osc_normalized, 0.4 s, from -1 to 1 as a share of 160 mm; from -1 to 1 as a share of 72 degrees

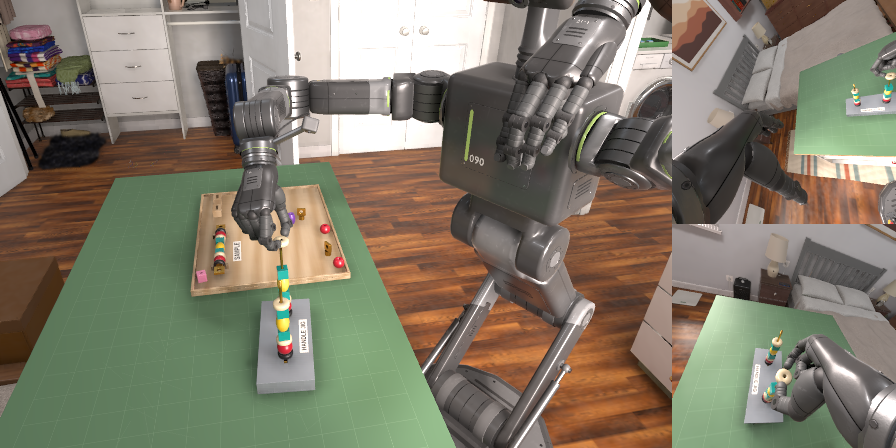R 511 -115 191, -18 25 -95, 82 58 0, 11, tips 17 28 107, 18 64 108, 6 44 68, -10 41 60, -22 40 55. L 363 219 439, 0 0 -100, -100 0 0, 96, tips 15 12 123, 21 -106 124, 4 -106 125, -13 -107 122, -28 -104 102. Base. Camera 887 484 643, -55 -66 -51, -77 64 0

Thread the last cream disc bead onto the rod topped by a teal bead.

[0.000, -0.003, -0.041, 0.000, 0.000, 0.000, 0.83, 0.000, 0.000, 0.000, 0.000, 0.000, 0.000, 0.000, 0.000, 0.000, 0.000, 0.000, 0.000, 0.000, 0.000, 0.000, 0.000, 0.000, 0.000, 0.000, 0.000, 0.000, -1.00, 0.000, 0.000, 0.000, 0.000, 0.000, 0.000, 0.000, 0.000, 0.000, 0.000, 0.000, 0.000, 0.000, 0.000, 0.000, 0.000, 0.000, 0.000]
